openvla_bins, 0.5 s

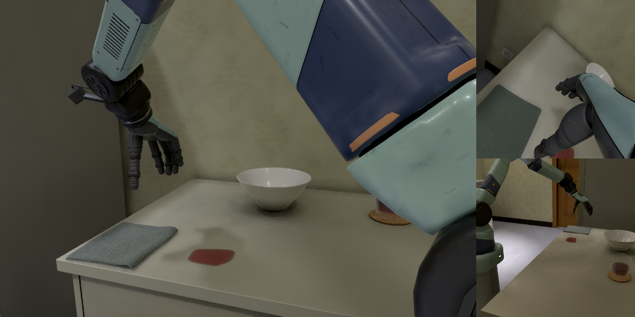R -179 35 772, 1 97 22, 31 -22 93, 96, tips 15 -10 124, 21 104 125, 4 104 126, -12 104 121, -28 101 104. Camera 1096, -1 -98 -22

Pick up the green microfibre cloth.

100 163 129 128 128 128 255 128 128 128 128 128 128 128 128 128 128 128 128 128 128 128
